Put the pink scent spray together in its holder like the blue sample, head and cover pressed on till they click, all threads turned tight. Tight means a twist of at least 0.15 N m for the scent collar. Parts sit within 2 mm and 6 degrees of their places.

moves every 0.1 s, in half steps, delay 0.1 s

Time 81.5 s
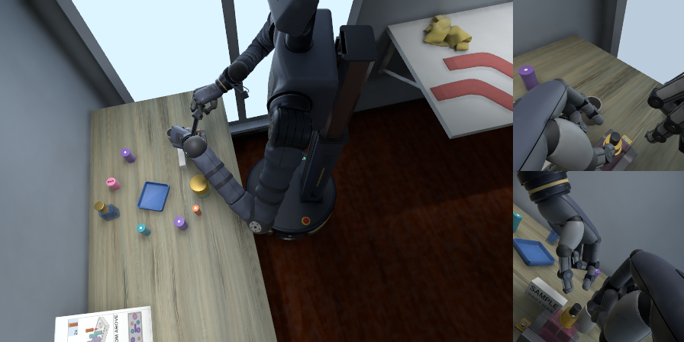C565 R438738418459586470423450461000t521544580i518545624m506543574r490540566l478538560e498742513 L428743407516578561597500474015t515474624i515432626m506456573r490460566l478460559e494742319

Rt497484537i497540505
Rt495455541i497551500
Rt496446525i500543496l501501500
Rt498462506
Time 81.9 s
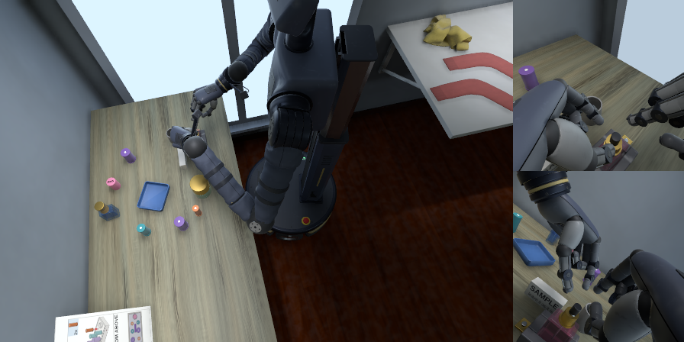C565 R438738418459586470423450461020t518528618i515582629m506543574r490540566l478538560e498742513 L428743407516578561597500474015t515474624i515432626m506456574r490460566l479461559e494742319

Rt499483497
hold
hold
hold
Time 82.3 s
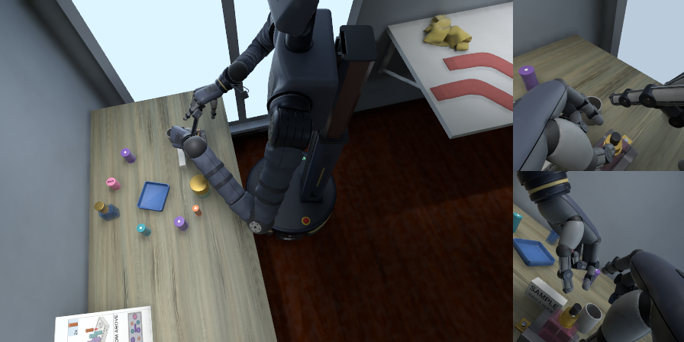C565 R438738418459586470423450461070t515489623i515606624m506543574r490540566l479539560e498742513 L428743407516578561597500474015t515474624i515432626m506456574r490460566l479461559e494742319

Rt500499500
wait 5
Rt500502501i500497501 L501500497
R494502506497504499500t500515502i500485502 L503496489
R482504512494510497500t500517501i500483501 L506492478
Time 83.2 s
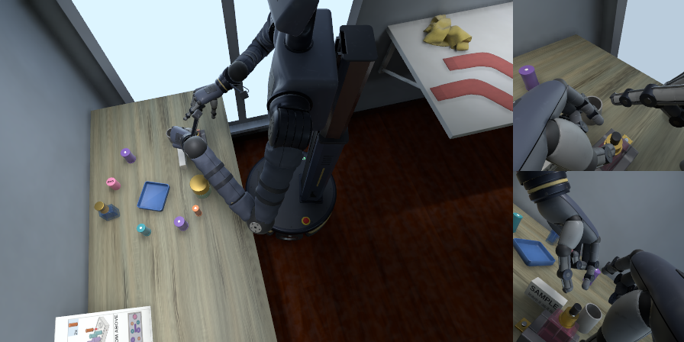C565 R437738418459586470423450461069t515489623i515604624m506543574r490540566l479539560e498742513 L428743406516578561597500474015t515474624i515432626m506456574r490460566l479461559e494742319

R465508524488518495500i500487500 L513484461
R452512533482526492500t500509500i500489500 L517476440
R441516546476534490500t500507500i500498500 L524468423e539462437
R438520557473540488500t500507500i500494500m500500499r500500499l500500499 L527462412e548452430
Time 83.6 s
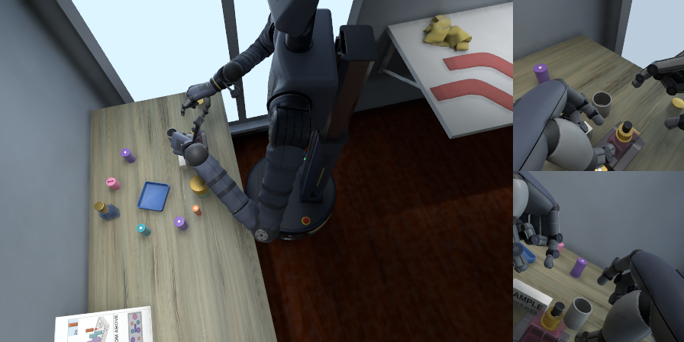C565 R429740424459585467415451480042t515507625i515584625m506543574r490540566l479539560e500743513 L431739396516578561597500474015t515474624i515432626m506456574r490460566l479461559e498738311

R445524562470544487500t500503500m500501500l501500500 L529460408e554442429
R459526566469546485500t500504500i500495500 L529460408e559438433
R479528569469548485500i500496500l500500501e548516483 L527460409e564440446
R498530570470548487500t500503500e559514483 L527460409e566452463
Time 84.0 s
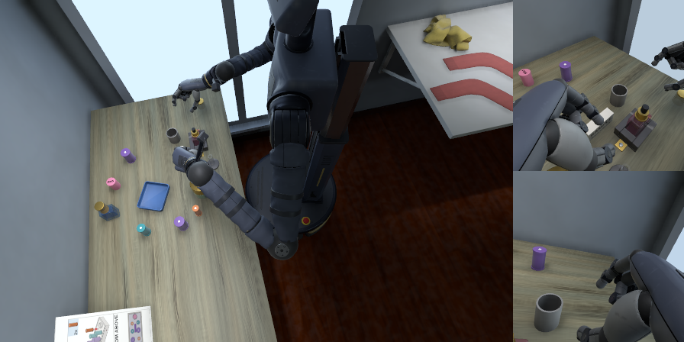C565 R418745438456581462410461520034t515513624i515580625m506544574r490540566l479539559e507746511 L437730375516578561597500474015t515474624i515432626m506456574r490460566l479461559e510726296

R518530570470546487500t500501500i500498500 L529462408e565472482
R536532569470546487500t500505500i500494500m500500497r500500498l501500498 L530466406e561492498
R549534569470544487500t500502500i500498500m500499500r500500501l501500500 L532470405
R558536564472542486500i500502500r500500501 L531474407
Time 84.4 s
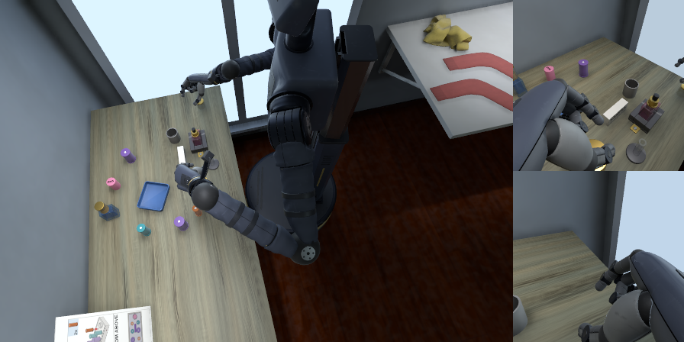C565 R422752453451577459421479557028t515517625i516575625m506544573r490540565l479539559e523748508 L444722355516578561597501474015t515474624i515432626m506456574r490460566l479461559e525720291

R557534553475536489500t500499500m500500502 L530484417
R548528542481530490500 L527492428
R534520529487520493500 L519500451
R520512516492512498500 L511504471
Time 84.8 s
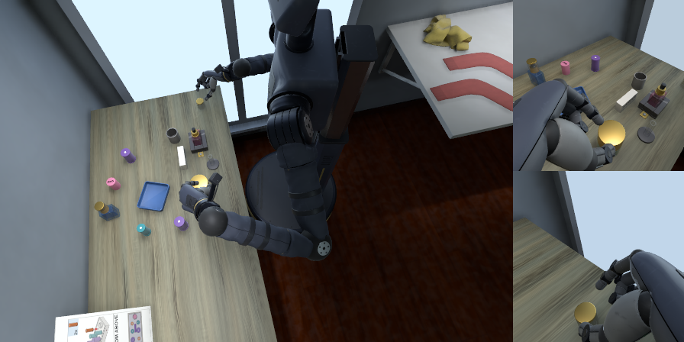C565 R434759465447574459437498577029t515516625i515578625m506544575r490540566l479539560e541747505 L450718338516578561597501474015t515474624i515432626m506456574r490460566l479461559e534721294

R508508507496506497500 L504504486
L500502496
R500500500
hold
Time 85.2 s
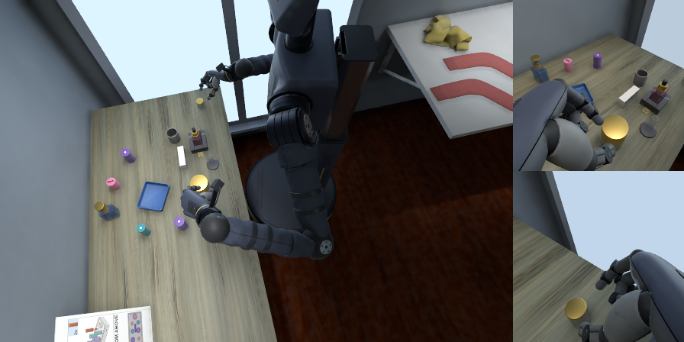C565 R435760466446574459440500580029t515516625i515578625m506544575r490540566l479539560e545746503 L451719336516578561597500474015t515474624i515432626m506456574r490460566l479461559e535722295

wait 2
R495506498e495500503
R490512494e492504498
R483522486e489508488
R479530482e485512481
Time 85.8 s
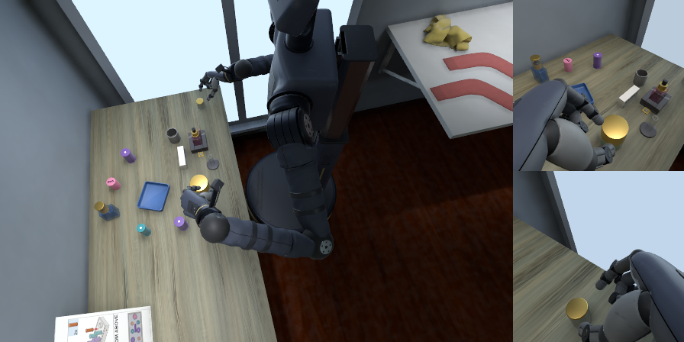C565 R434761465446574459440500580029t515516625i515578625m506544575r490540566l479539560e544746503 L451719336516578561597500474015t515474624i515432626m506456574r490460566l479461559e535722295

R477528483501500502500e485512481
R481524486t500505500i500496500e487512484
R488518491
R493510495t500505500i500495500
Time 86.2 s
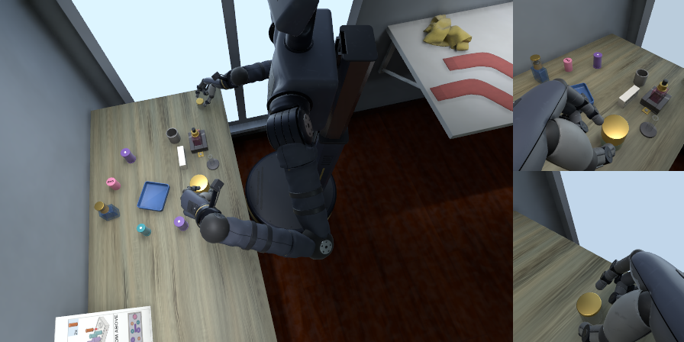C565 R430767462446574459440499580028t515517625i515577625m506544575r490540566l479539560e541749499 L451719336516578561597500474015t515474624i515432626m506456574r490460566l479461559e535722295

Rt500505500i500496500
Rt500504500i500496500
Rt499504500i499496500
Rt499505500i499496500
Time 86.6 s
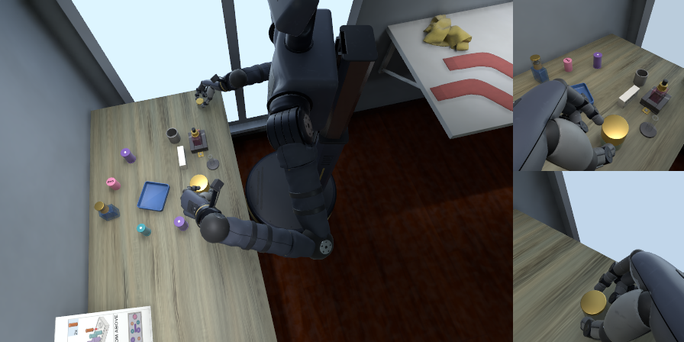C565 R429769461446573459440499580019t515523625i516571625m506544575r490540566l479539560e540749498 L451719336516578561597500474015t515474624i515432626m506456574r490460566l479461559e535722295

Rt500505500i500495500
Rt501504499i501495499m500500499r500500499l500500499
Rt501509497i502490497m500500497r500500497l500500497
Rt501514496i502486496
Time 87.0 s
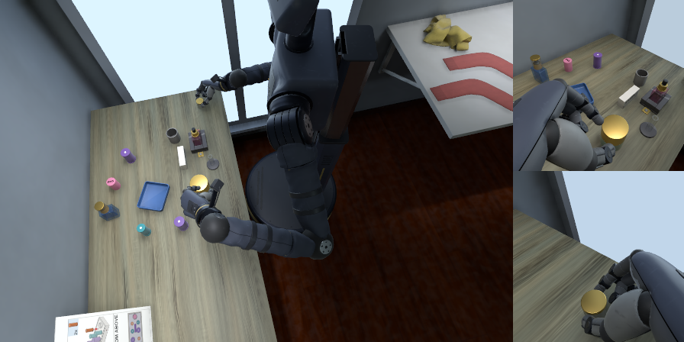C565 R429769461446573459440499580016t515525625i515570626m506544574r490540566l479539560e540749498 L451719336516578561597500474015t515474624i515432626m506456574r490460566l479461559e535722295

Rm500500497r500500497l501500497
Rt501515496m500500497r500500497
Rt501514496m500500497l501501498
R500496500t501513497i501488497m500500497r500500497l500500498
R499488498500496500500t501512497m500500497l500500498
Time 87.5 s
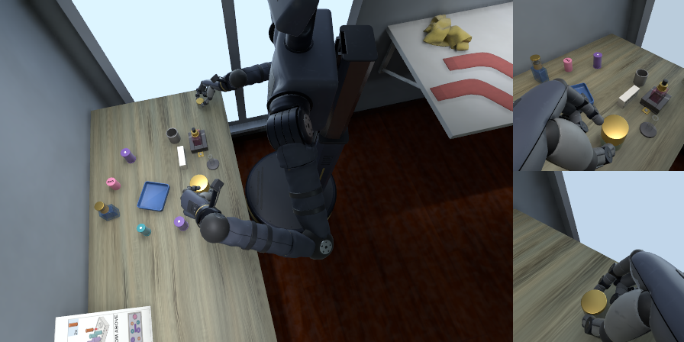C565 R429769461446573459440499580015t515526624i516568625m506544569r490540561l479540556e540749498 L451719336516578561597500474015t515474624i515432626m506456574r490460566l479461559e535722295

R498470492498488501500i501489497m500500497r500501497l500500498
R498452485500480500500m500500497l500501498
R497434474500468500500i501489498m500500497r500501498l500501498e456486556
R497424461500456500500e438480569
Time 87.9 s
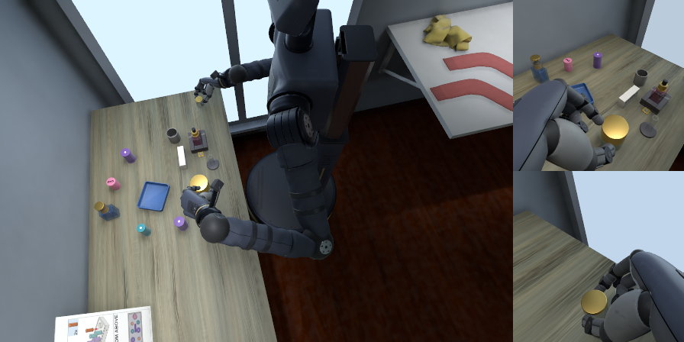C565 R429762459449573455433500574015t515526624i515569625m506544566r490541558l478540553e538748502 L451719336516578561597500474015t515474624i515432626m506456574r490460566l479461559e535722295

R495424446500452500500t501511498m500501498r500501499l500501499e423480559
R496430431500450500500 L500500500
R495442421499448498500
R494452412499448498500r499501499
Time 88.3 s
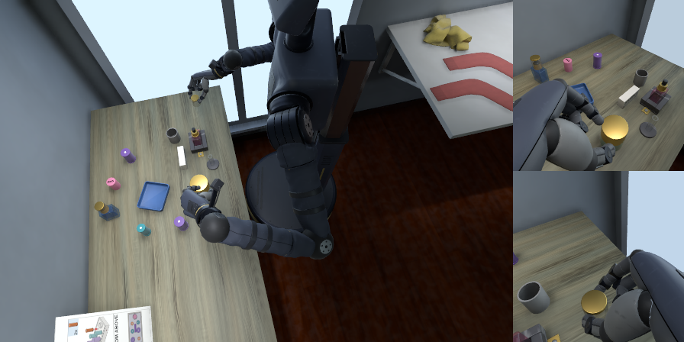C565 R429746447467573440412499547016t515526624i515569625m506545563r490541557l478541551e521745514 L451719336516578561597500474015t515474624i515432626m506456574r490460566l479461559e535722295

R493466405500448500500
R494478403498448501500
R494488412498454501500
R495496425498462501500
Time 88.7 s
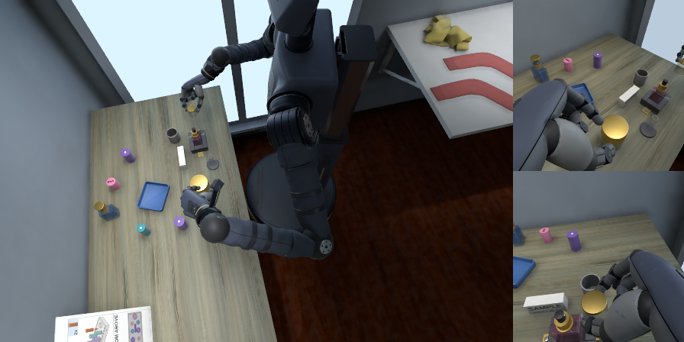C565 R429739427493574433400500510016t515526624i515569625m506545563r490542556l478542551e501743512 L451719336516578561597500474015t515474624i515432626m506456574r490460566l479461559e535722295

R498502446499474498500
R498504467499484498500
R498502485
hold
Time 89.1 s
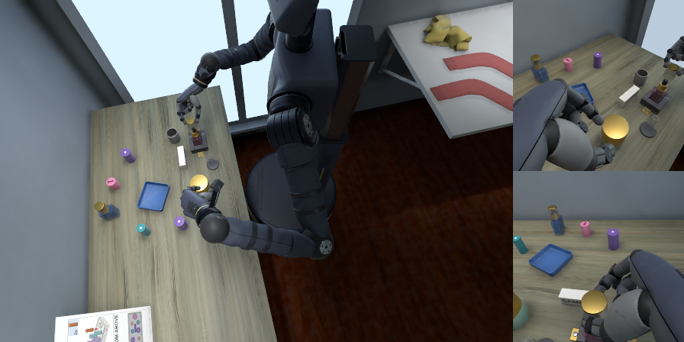C565 R429739414508574433401500488016t515526624i515569625m506545563r490542556l478542551e491742508 L451719336516578561597500474015t515474624i515432626m506456574r490460566l479461559e535722295

hold
hold
R500506500
R502512499
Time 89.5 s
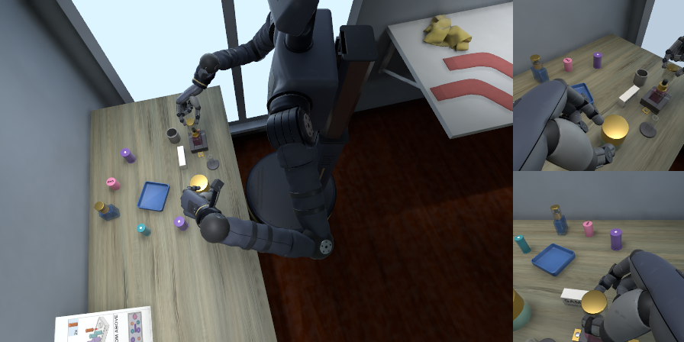C565 R429739414508573432401500488016t515526624i515569625m506545563r490542556l478542551e491742507 L451719336516578561597500474015t515474624i515432626m506456574r490460566l479461559e535722295

R502526499
R500536500
R501540502
R501534502
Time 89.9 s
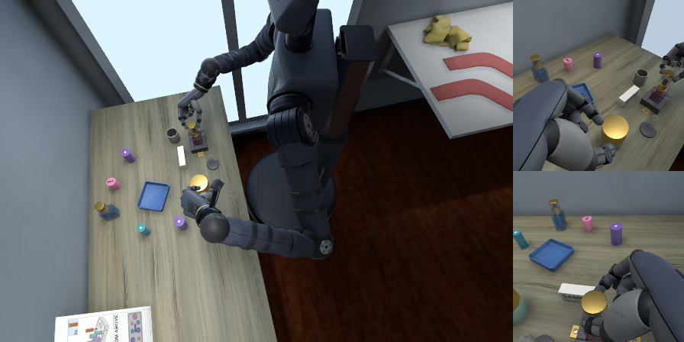C565 R429745414508573433401500488016t515526624i515569625m506545563r490542556l478542551e494743508 L451719336516578561597500474015t515474624i515432626m506456574r490460566l479461559e535722295

R500522500
R500512500t500508498i502492498r500501500
R500506500t500503499i501497499r500501500
Rt500499500i500501500r500499500
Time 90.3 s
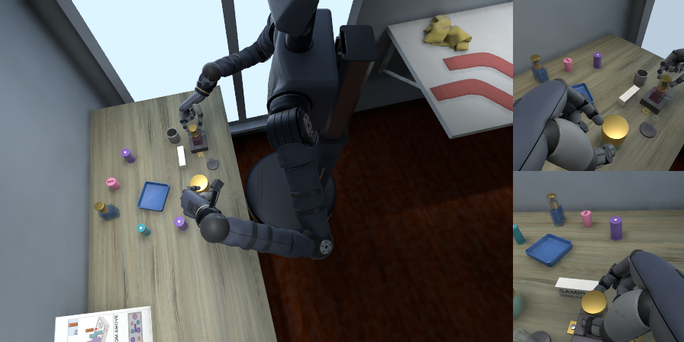C565 R429749414508573432401500488016t515526624i515569625m506545563r490543556l478542551e497744508 L451719336516578561597500474015t515474624i515432626m506456574r490460566l479461559e535722295

Rt500498500i499502500r500499500
Rt500497500i499503500
Rt500496500i500504500
Rt500492500i500507500m500499505r500500503l500499501
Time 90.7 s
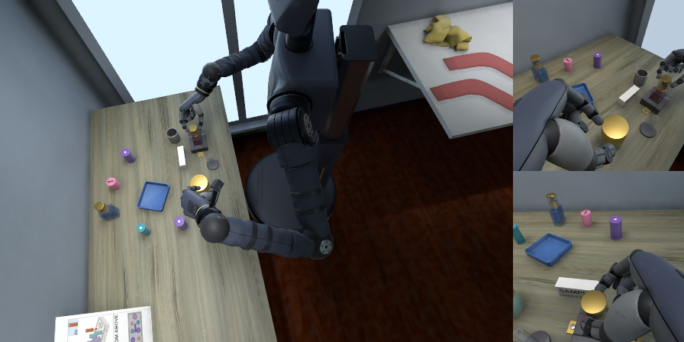C565 R429749414508573433401500488020t515523624i515572625m506545563r490542556l478542551e497744508 L451719336516578561597500474015t515474624i515432626m506456574r490460566l479461559e535722295

Rm500499506r500499504l501498505
Rt500496500i500503500m500500507r500499507l500499504
Rm500500506
Rm500500505r500500504l500500502
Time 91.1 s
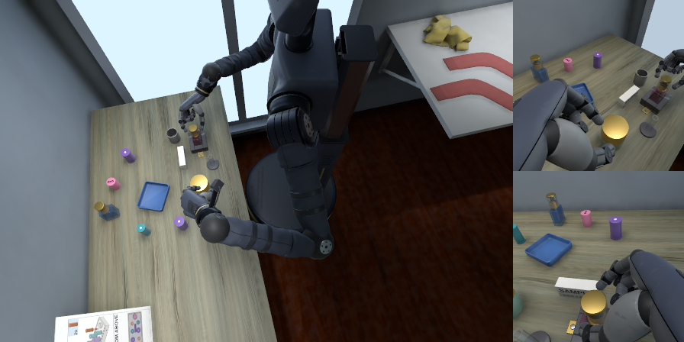C565 R429749414508573433401500488030t515516624i515578625m506544570r490541562l478540555e497744508 L451719336516578561597500474015t515474624i515432626m506456574r490460566l479461559e535722295

hold
R500498500r500500502
R500490500m500500501l501500502
R501482502e490494506
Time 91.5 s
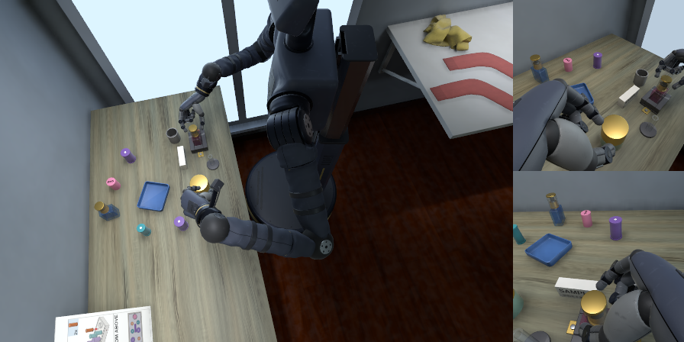C565 R429749414508573433401500488030t515516624i515578625m506544574r490541565l478540557e497744508 L451719336516578561597500474015t515474624i515432626m506456574r490460566l479461559e535722295

R505476502
R510474501l500499501
R520482503
R531492506
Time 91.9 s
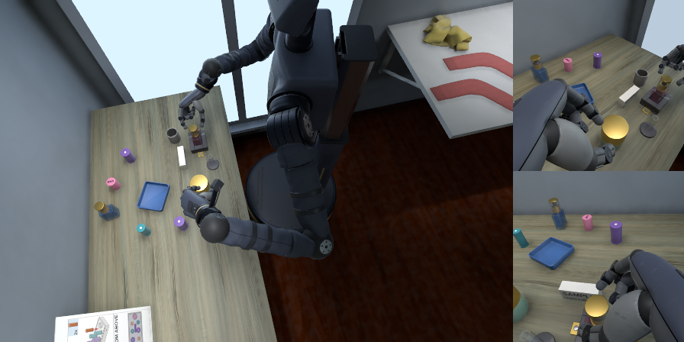C565 R430744414508573432401500488030t515516624i515578625m506544574r490541566l479539559e495743509 L451719336516578561597500474015t515474624i515432626m506456574r490460566l479461559e535722295

R531498506
R524500503
R513500502
hold
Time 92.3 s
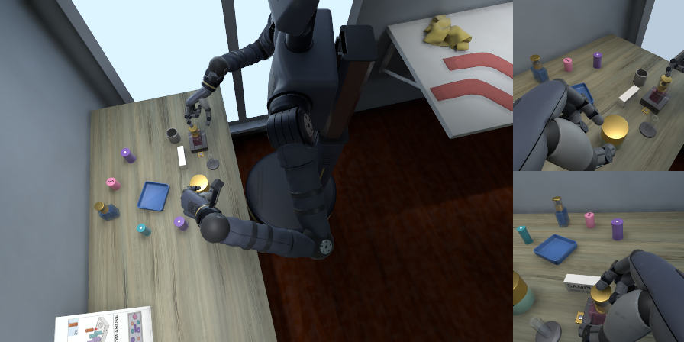C565 R436744415508573432401500488030t515516624i515578625m506544574r490541566l478539559e499744510 L451719336516578561597500474015t515474624i515432626m506456574r490460566l479461559e535722295

hold
hold
R500504500
R499508498
R499514498
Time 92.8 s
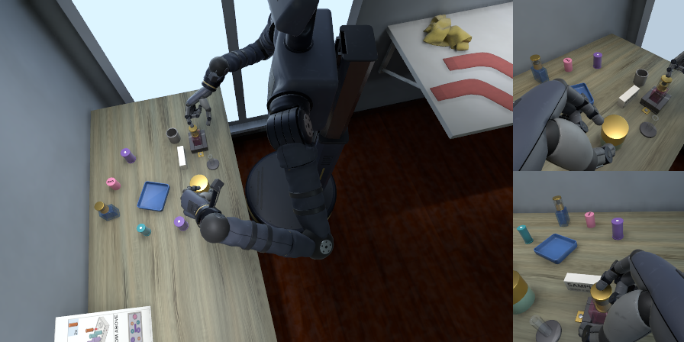C565 R436744415508573432401500488030t515516624i515578625m506544574r490541566l478539559e499744511 L451719336516578561597500474015t515474624i515432626m506456574r490460566l479461559e535722295

R500520500
R501526502
R502532499
R502536499
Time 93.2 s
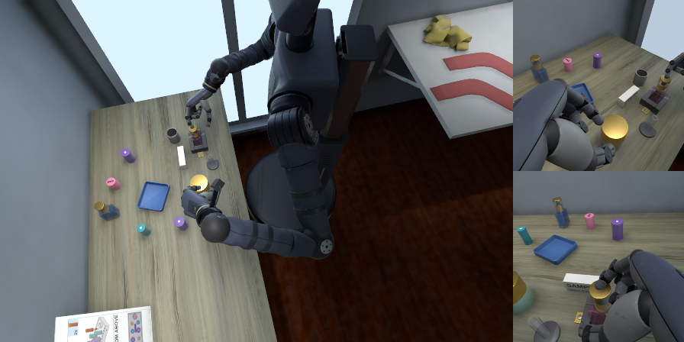C565 R436746415506572431401497488029t515516624i517577625m506544574r490541566l478539559e501744511 L451719336516578561597500474015t515474624i515432626m506456574r490460566l479461559e535722295

R502536499
Ri497502501
R502534495i495502501
hold
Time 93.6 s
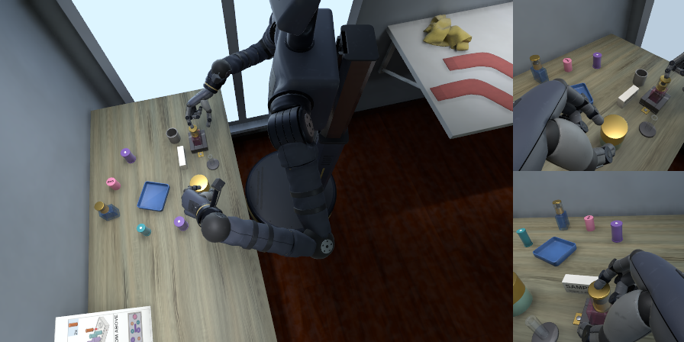C565 R436746415505572431401495488029t515516624i518577625m506544574r490541566l478539559e503744511 L452719336516578561597500474015t515474624i515432626m506456574r490460566l479461559e535722296

Ri494502501
Ri495503501
R502528495i495503501
R503520496i494503500
R500502496i494503500
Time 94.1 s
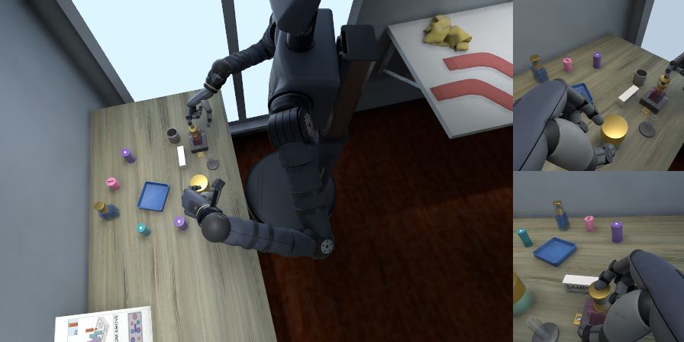C565 R436746415505572431401495488029t515516624i517577626m506544574r490541566l478539559e503744511 L452719336516578561597500474015t515474624i515432626m506456574r490460566l479461559e535722296

R498482497i494503500
R497458499
R499434503i500500499
R500426504i501498499
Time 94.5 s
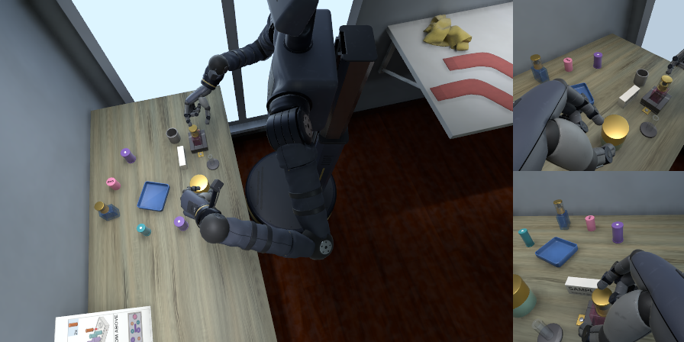C565 R436739415508573432401500488031t515516624i513580626m506544574r490541566l478539559e498744510 L451719336516578561597500474015t515474624i515432626m506456574r490460566l479461559e535722295

R499428503i502498499
R498448501
R500468500i501499500
R500484500
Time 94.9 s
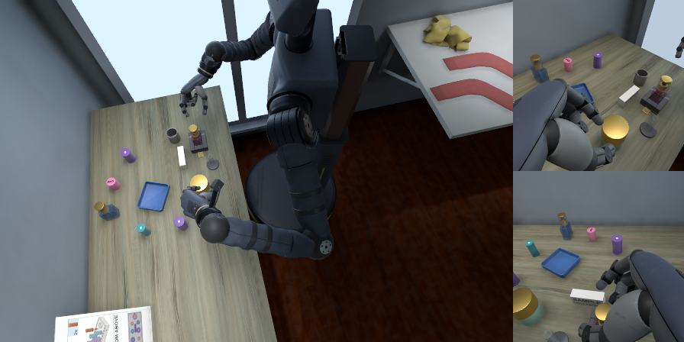C565 R436726415508573433401500488030t515516624i515578625m506544574r490541566l478539559e488741508 L451719336516578561597500474015t515474624i515432626m506456574r490460566l479461559e535722295

L501500502
hold
L500500500
hold
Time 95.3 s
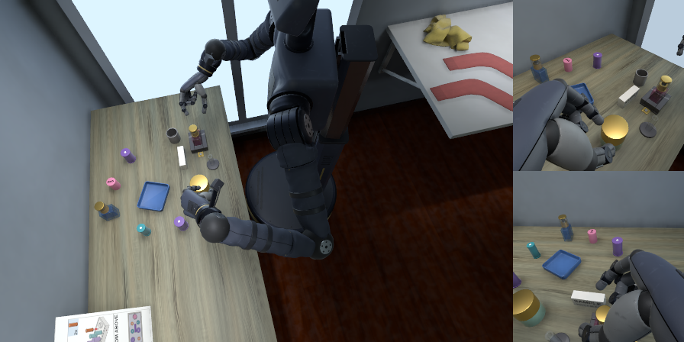C565 R436725415508573432401500488030t515516624i515578625m506544574r490541566l478539559e486740507 L451719336516578561597500474015t515474624i515432626m506456574r490460566l479461559e535722295

R500500500
hold
hold
hold
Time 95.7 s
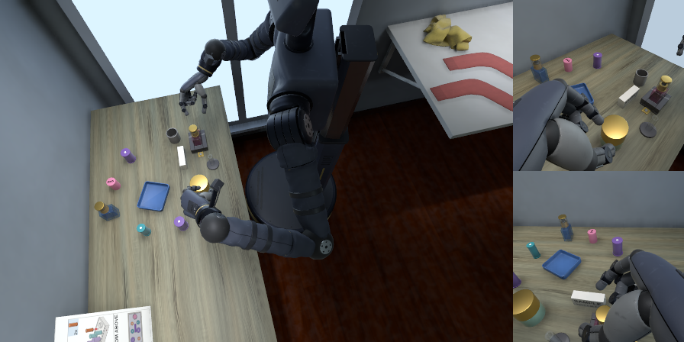C565 R436725415508573432401500488030t515516624i515578625m506544574r490541566l478539559e486740507 L451719336516578561597500474015t515474624i515432626m506456574r490460566l479461559e535722295

hold
hold
hold
hold
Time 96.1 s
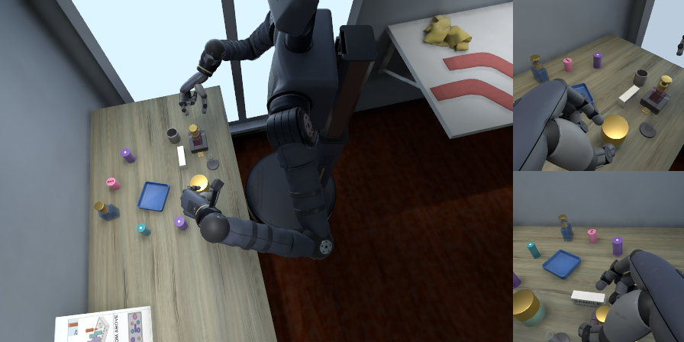C565 R436725415508573433401500488030t515516624i515578625m506544574r490541566l478539559e486740507 L451719336516578561597500474015t515474624i515432626m506456574r490460566l479461559e535722295

done
